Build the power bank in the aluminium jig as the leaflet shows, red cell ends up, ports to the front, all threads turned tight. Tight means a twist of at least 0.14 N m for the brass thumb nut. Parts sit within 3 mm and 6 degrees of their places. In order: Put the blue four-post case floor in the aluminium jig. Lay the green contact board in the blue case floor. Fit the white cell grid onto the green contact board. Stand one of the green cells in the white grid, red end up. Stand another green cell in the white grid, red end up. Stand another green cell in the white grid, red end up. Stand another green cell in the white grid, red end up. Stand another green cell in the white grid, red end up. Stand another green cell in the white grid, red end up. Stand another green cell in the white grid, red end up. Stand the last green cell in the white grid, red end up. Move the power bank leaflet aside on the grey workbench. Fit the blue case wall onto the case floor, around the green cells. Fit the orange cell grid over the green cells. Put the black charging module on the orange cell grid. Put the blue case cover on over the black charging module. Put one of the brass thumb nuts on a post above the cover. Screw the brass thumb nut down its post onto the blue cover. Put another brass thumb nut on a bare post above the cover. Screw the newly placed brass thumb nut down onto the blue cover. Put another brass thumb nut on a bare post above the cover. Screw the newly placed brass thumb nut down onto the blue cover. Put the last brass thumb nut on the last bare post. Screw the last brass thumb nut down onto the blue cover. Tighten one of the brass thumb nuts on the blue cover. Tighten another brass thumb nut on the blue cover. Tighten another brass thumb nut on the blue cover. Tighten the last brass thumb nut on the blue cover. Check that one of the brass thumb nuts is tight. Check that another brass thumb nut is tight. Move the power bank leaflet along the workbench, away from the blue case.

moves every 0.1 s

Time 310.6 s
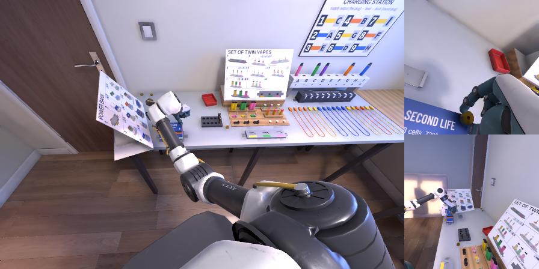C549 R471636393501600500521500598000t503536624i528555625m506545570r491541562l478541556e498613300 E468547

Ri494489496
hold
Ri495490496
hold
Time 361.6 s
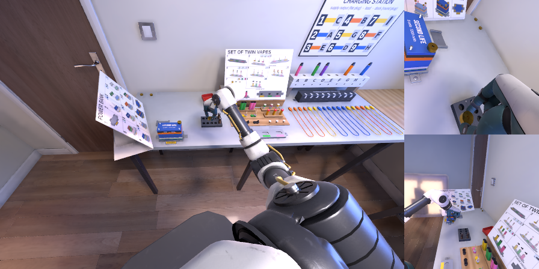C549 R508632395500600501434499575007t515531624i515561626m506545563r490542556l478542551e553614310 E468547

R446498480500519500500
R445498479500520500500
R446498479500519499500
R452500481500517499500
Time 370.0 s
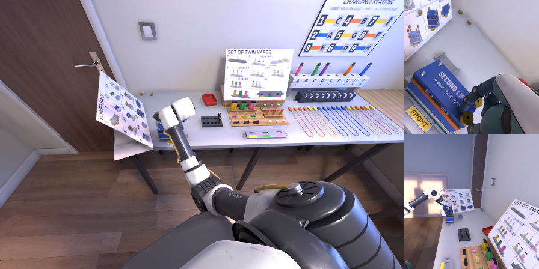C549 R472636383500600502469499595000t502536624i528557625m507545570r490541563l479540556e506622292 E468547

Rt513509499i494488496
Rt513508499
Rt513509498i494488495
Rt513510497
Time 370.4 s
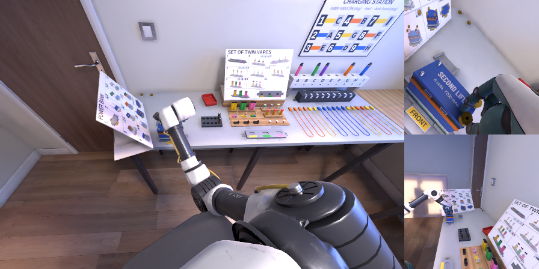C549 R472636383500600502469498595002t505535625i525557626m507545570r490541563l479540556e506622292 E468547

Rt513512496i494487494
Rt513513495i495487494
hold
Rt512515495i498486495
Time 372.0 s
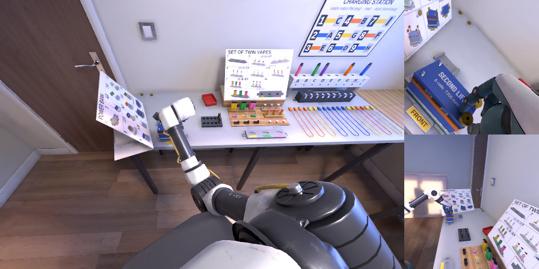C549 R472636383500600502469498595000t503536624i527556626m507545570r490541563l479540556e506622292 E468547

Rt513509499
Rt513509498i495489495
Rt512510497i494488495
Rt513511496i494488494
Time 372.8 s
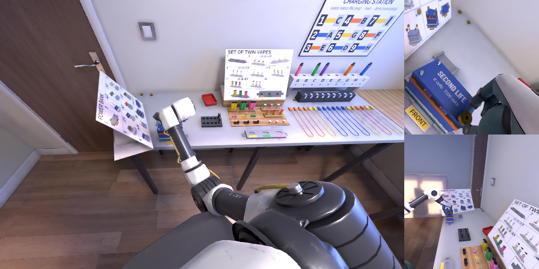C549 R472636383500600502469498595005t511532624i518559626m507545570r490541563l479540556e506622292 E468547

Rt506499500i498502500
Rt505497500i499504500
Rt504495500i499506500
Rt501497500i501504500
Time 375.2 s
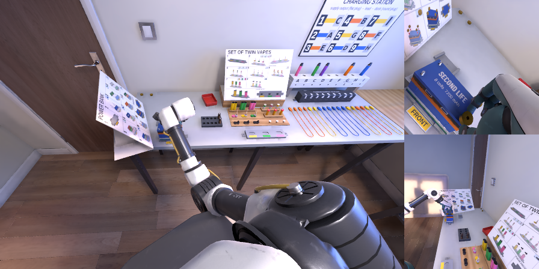C549 R472636383500600502469499595012t515527625i515563626m507545570r490541563l479540556e506622292 E468547

Rt490502500i510499500
Rt486506500i513495500
Rt489508500i510493500
Rt497509499i503492499
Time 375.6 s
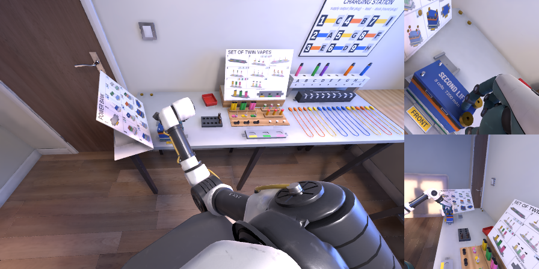C549 R472636383500600502469498595007t502531625i528561626m507545570r490541563l479540556e506622292 E468547

Rt506512498i496488497
Rt511514497i493485495
Rt513509499i494489496
hold
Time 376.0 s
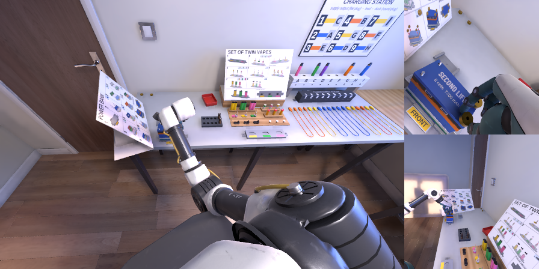C549 R472636383500600502469498595000t504536624i527556626m507545570r490541563l479540556e506622292 E468547

Rt513509498i495489495
Rt513510497i495488495
Rt513511496i494488494
Rt513512496
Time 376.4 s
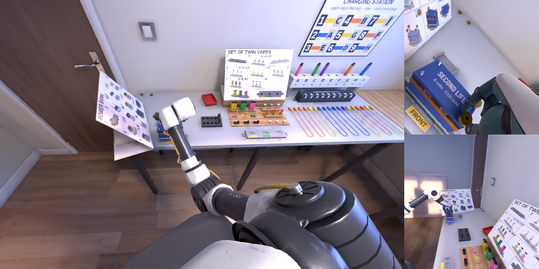C549 R472636383500600502469498595003t507534624i523558626m507545570r490541563l479540556e506622292 E468547

Rt513514495i496487494
Ri498486495
hold
Rt506499500i498502500
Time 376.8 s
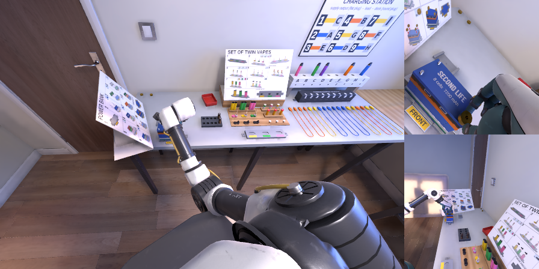C549 R472636383500600502469498595005t511532624i517559625m507545570r490541563l479540556e506622292 E468547

Rt505496500i498505500
Rt505495500i499506500
Rt500497500i501504500
Rt492500500i507501500
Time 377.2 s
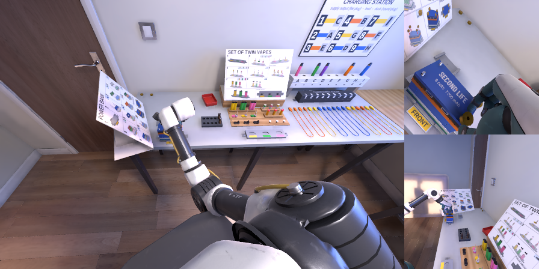C549 R472636383500600502469498595014t516526624i516565626m507545570r490541563l479540556e506622292 E468547

Rt487504500i512496500
Rt487507500i513493500
Rt494509500i507492500
Rt503511499i499489498
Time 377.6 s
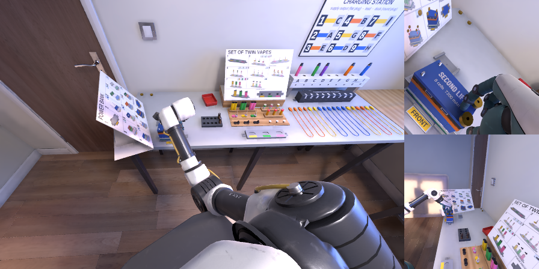C549 R472636383500600502469498595005t501532625i530559626m507545570r490541563l479540556e506622292 E468547

Rt510514498i493486496
Rt511514497i492486495
Rt513509499i494489496
Rt513509498
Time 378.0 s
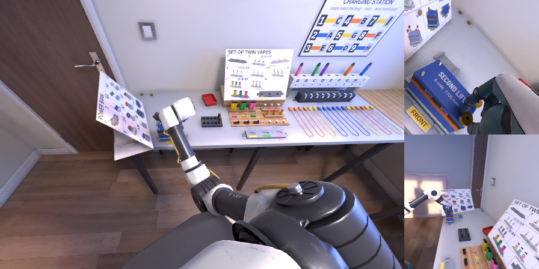C549 R472636383500600502469498595000t503536624i525557626m507545570r490541563l479540556e506622292 E468547

Rt513509498i495489495
Rt513511496i494488494
Rt513512496
Rt513514495i496487494
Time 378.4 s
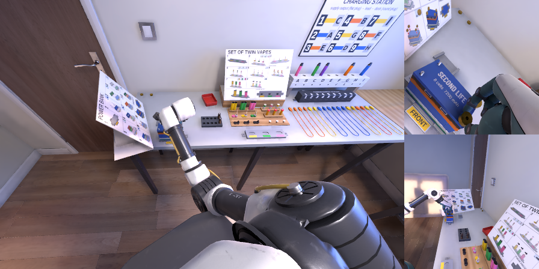C549 R472636383500600502469498595004t508533624i521559626m507545570r490541563l479540556e506622292 E468547

Ri497486495
hold
Rt510516495
Rt505497500i500503500
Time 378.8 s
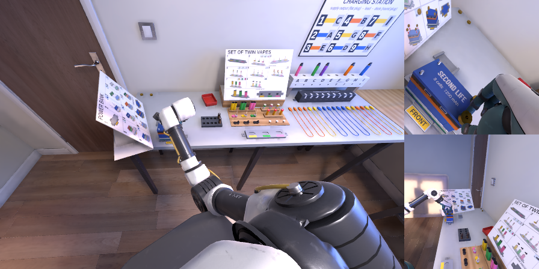C549 R472636383500600502469498595006t512531625i516560626m507545570r490541563l479540556e506622292 E468547

Rt504495500i499506500
Rt502495500i500506500
Rt495499500i505503500
Rt489503500i511498500
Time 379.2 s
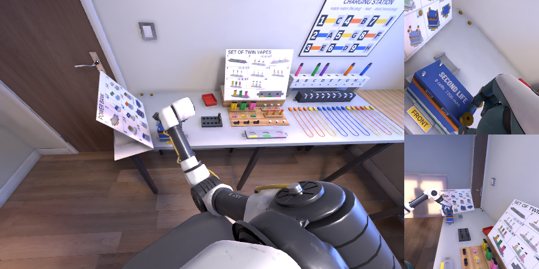C549 R472636383500600502469499595014t514526625i516565626m507545570r490541563l479540556e506622292 E468547

Rt486506500i513494500
Rt491508500i509493500
Rt499510499i501491499
Rt508513498i495487496
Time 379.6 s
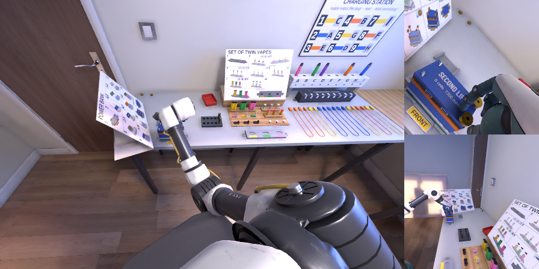C549 R472636383500600502469498595002t502534625i529558626m507545570r490541563l479540556e506622292 E468547

Rt512514497i493485495
Rt513509499i494489496
hold
Rt513509498
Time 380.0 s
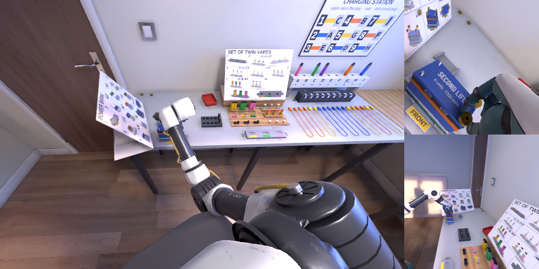C549 R472636383500600502469498595000t505536625i526557626m507545570r490541563l479540556e506622292 E468547

Rt513510497i495488495
Rt513511496i494488494
Rt513513495i494487494
Rt513514495
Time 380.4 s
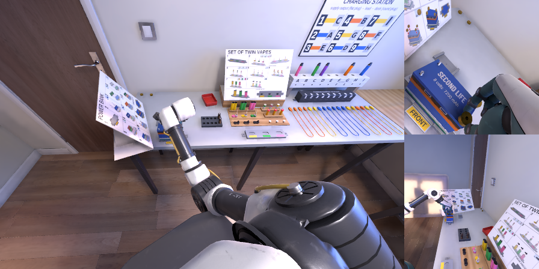C549 R472636383500600502469498595004t507533624i521559626m507545570r490541563l479540556e506622292 E468547

Ri499486495
hold
Rt505499500i498503500
Rt505495500i499505500
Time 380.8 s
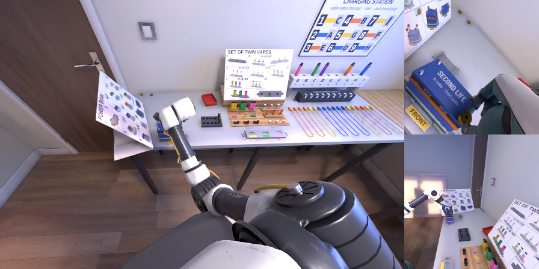C549 R472636383500600502469498595006t512531624i516559626m507545570r490541563l479540556e506622292 E468547

Rt504495500i499506500
Rt499497500i503504500
Rt491501500i509500500
Rt486505500i512496500
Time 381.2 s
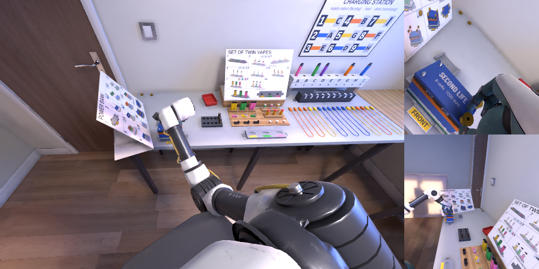C549 R472636383500600502469498595014t512526625i519565626m507545570r490541563l479540556e506622292 E468547

Rt487507500i511493500
Rt495509499i504492499
Rt505512499i497488498
Rt511515498i493485496
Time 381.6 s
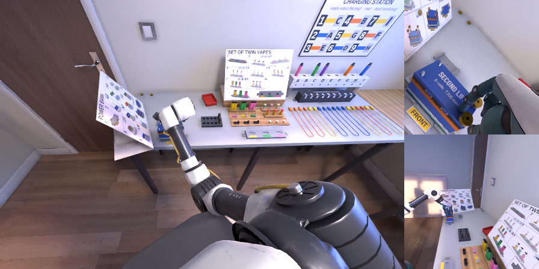C549 R472636383500600502469498595002t501534624i529557625m507545570r490541563l479540556e506622292 E468547

Rt514510499i494488496
Ri495489496
R499499498t513509498i495489495
Rt513510497i495488495
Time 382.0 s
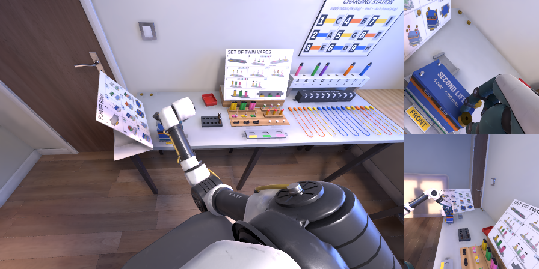C549 R472636383500600502469498595001t505535625i525557626m507545570r490541563l479540556e506622292 E468547

Rt513511496i495488494
Rt513513495i495487494
Ri495487494
Rt512515495
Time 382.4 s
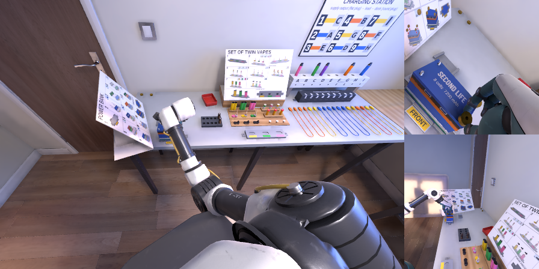C549 R472636383500600502469498595004t508533624i521559626m507545570r490541563l479540556e506622292 E468547

hold
Rt506499500i498502500
Rt505497500i498504500
Rt505495500i498506500
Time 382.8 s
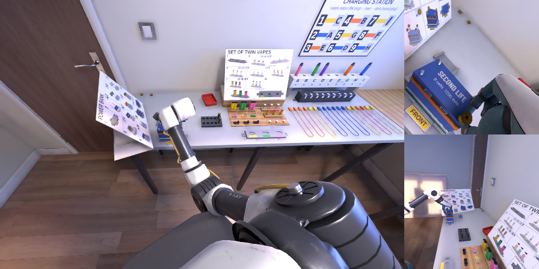C549 R472636383500600502469498595009t513529624i516562626m507545570r490541563l479540556e506622292 E468547

Rt502497500i501504500
Rt494500500i506501500
Rt488504500i512497500
Rt486507500i513494500
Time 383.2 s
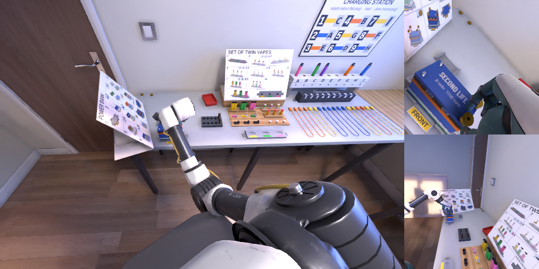C549 R472636383500600502469499595012t509527625i521564626m507545570r490541563l479540556e506622292 E468547

Rt492508500i508493500
Rt501510499i500490498
Rt509513498i494486496
Rt512514497i493485495
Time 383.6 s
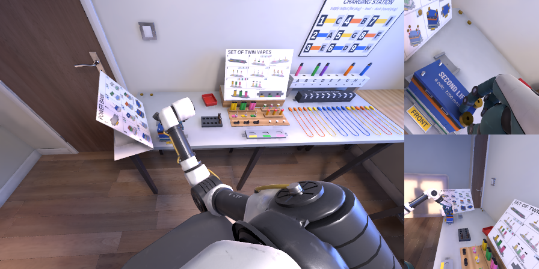C549 R472636383500600502469499595000t503536624i528556625m507545570r490541563l479540556e506622292 E468547

Rt513509499i494489496
Ri494489496
Rt513509498i493489495
Rt513511497
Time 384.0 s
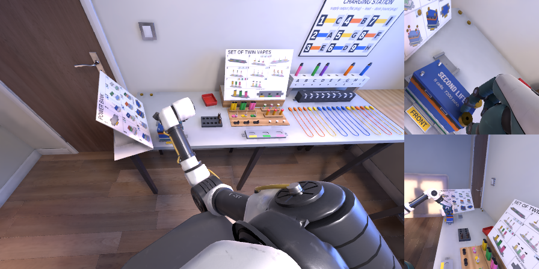C549 R472636383500600502469498595001t505535625i526557626m507545570r490541563l479540556e506622292 E468547

Rt514512496
Rt513514495i496487494
hold
Rt512515495
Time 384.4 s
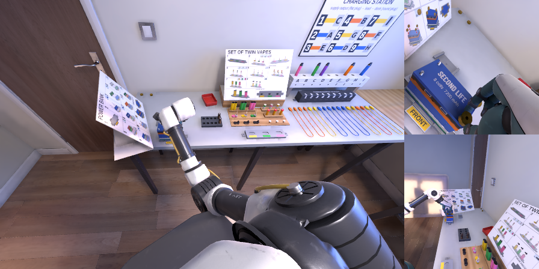C549 R472636383500600502469498595005t509532624i518559626m507545570r490541563l479540556e506622292 E468547

Ri500486495
Rt506498500i498503500
Rt505495500i498506500
hold
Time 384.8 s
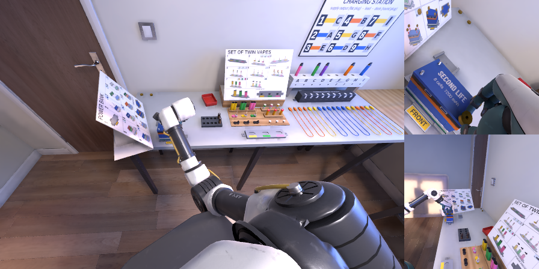C549 R472636382500600502469499595010t514528625i516562626m507545570r490541563l479540556e506622292 E468547

Rt497498500i503503500
Rt490502500i510499500
Rt486506500i513495500
Rt489508500i510493500
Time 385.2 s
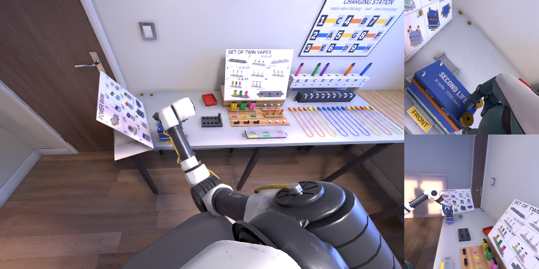C549 R472636383500600502469498595011t506528625i525563626m507545570r490541563l479540556e506622292 E468547

Rt497509499i503491499
Rt506512498i496488497
Rt512514497i493485495
Rt514509499i494489496
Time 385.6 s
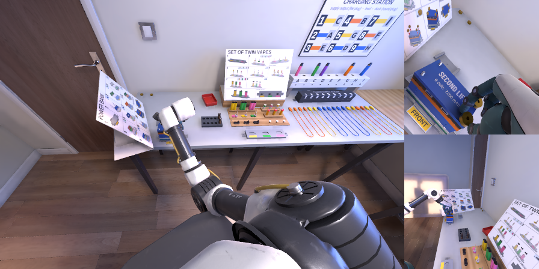C549 R472636383500600502469498595000t503536624i527556625m507545570r490541563l479540556e506622292 E468547

Ri494489496
Rt513509498
Rt513511497i495488495
Rt513512496i495488494
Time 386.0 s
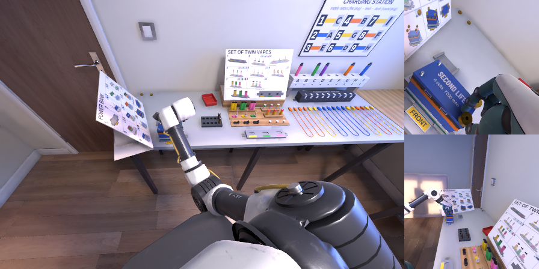C549 R472636383500600502469498595002t506534625i524558626m507545570r490541563l479540556e506622292 E468547

Ri495487494
Rt513514495i495487494
Ri497486495
Rt511516495
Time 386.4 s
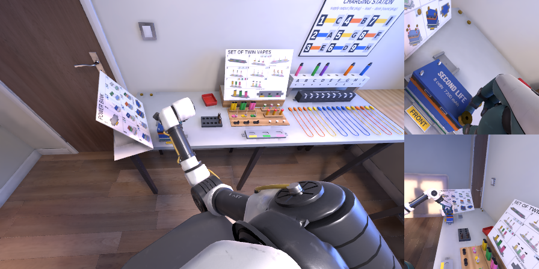C549 R472636383500600502469498595006t511531624i517559625m507545570r490541563l479540556e506622292 E468547

Rt506499500i499502501
Rt505496500i499505500
Rt504495500i499505500
Rt499497500i501504500
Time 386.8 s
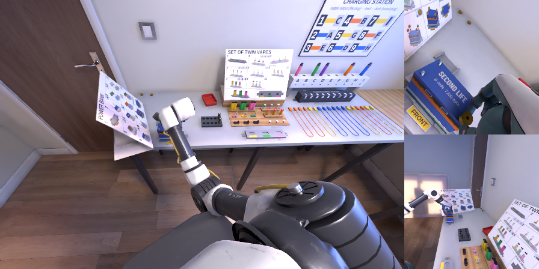C549 R472636382500600502469499595012t516527625i515563626m507545570r490541563l479540556e506622292 E468547

Rt492501500i507501500
Rt486504500i512497500
Rt487507500i513494500
Rt494508499i507492499
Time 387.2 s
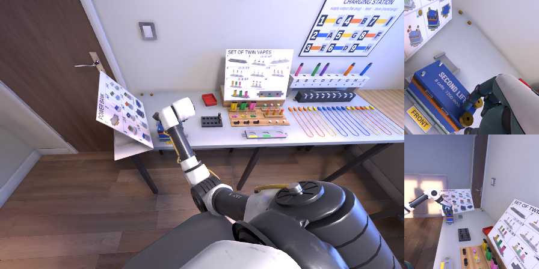C549 R472636383500600502469498595009t503529625i527562626m507545570r490541563l479540556e506622292 E468547

Rt504511499i499489498
Rt510514498i493485496
Rt512514498i493486495
Rt513509499i494489496
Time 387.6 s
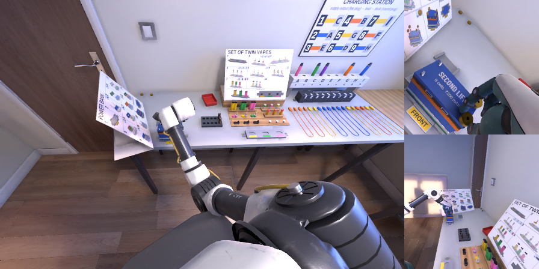C549 R472636383500600502469498595000t503536624i527556626m507545570r490541563l479540556e506622292 E468547

Rt513509498
Rt513510497i494489495
Rt513511496i494488494
Rt513513496
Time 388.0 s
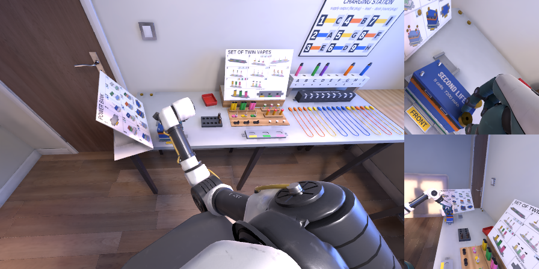C549 R472636383500600502469498595003t506533624i523558626m507545570r490541563l479540556e506622292 E468547

Rt513514495i496487494
Ri497486495
Rt512516495
hold
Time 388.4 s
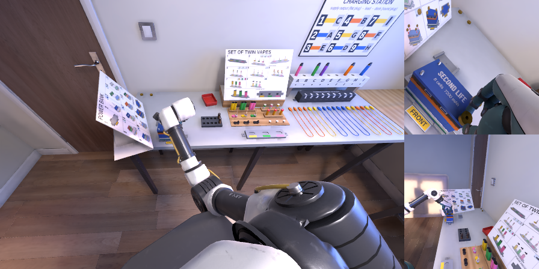C549 R472636383500600502469499595006t511531624i516560626m507545570r490541563l479540556e506622292 E468547

Rt505497500i499503500
Rt504495500i499506500
Rt502495500i500505500
Rt496499500i505503500
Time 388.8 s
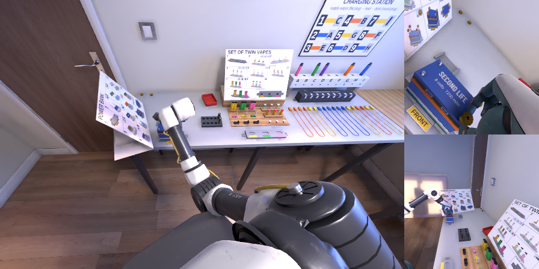C549 R471636382500600502469499595013t515527625i515564626m507545570r490541563l479540556e506622292 E468547

Rt489503500i511498500
Rt486506500i513495500
Rt490508500i509493500
Rt499510499i501491498
